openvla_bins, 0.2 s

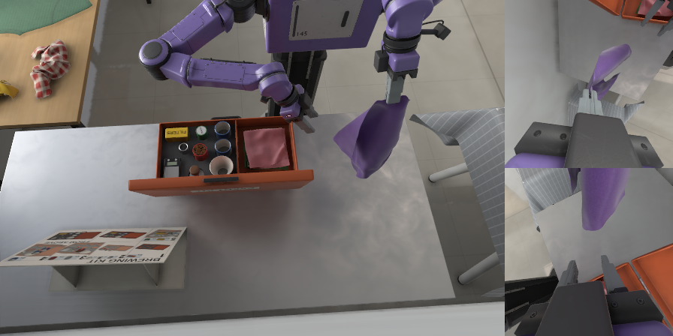R 177 -140 1030, 61 45 66, -24 89 -38, 45. L 322 -165 780, 17 68 71, -3 -72 69, 2. Base. Camera 1111, -1 -40 -92

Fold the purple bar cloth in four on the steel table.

132 127 125 126 130 122 123 128 128 128 128 119 110 0 128 128 128
